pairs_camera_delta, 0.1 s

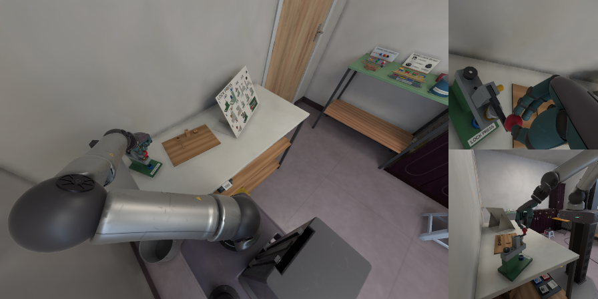R -382 5 763, 0 60 80, -14 -80 59, 12, tips 15 33 124, 24 60 125, 6 60 125, -10 40 66, -22 39 59. Base. Camera 805, 0 -60 -80

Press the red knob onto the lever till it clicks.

position x=+1 y=+6 z=+8 grip=+1 thumb thumb_x=+0 thumb_y=+0 thumb_z=+0 index index_x=-1 index_y=+0 index_z=+0 middle middle_x=+0 middle_y=+0 middle_z=-1 ring ring_x=+0 ring_y=+0 ring_z=+0 little little_x=+0 little_y=+0 little_z=+0 | base forward=+0 left=+0 turn_left=+0.0
